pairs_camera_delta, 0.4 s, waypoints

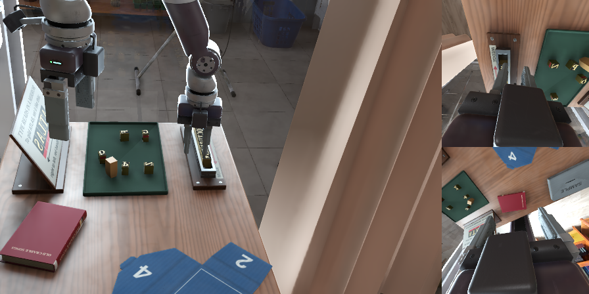R -230 -50 764, -12 83 54, -13 52 -84, 94. L -58 0 1143, -11 83 54, -99 -7 -10, 31. Base. Camera 1485, 12 -83 -54

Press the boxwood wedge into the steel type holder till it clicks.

R: position x=+0 y=+0 z=+0 rotation rx=+0.0 ry=+0.1 rz=-0.1 | L: position x=-109 y=+4 z=-22 rotation rx=-3.6 ry=+24.1 rz=+15.9 | base forward=+0 left=+0 turn_left=+0.0
